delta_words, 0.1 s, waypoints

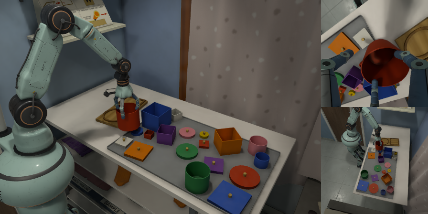R -192 691 1150, 1 100 -1, 11 1 99, 104, tips 0 -62 146, 51 30 147, -51 30 147. Base. Camera 862, -1 51 86, 100 2 0

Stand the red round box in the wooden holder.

R left 17 down 3 away 24 tipaway 1 cw 4 open 38t500500500i531505492m471505492 B500500500
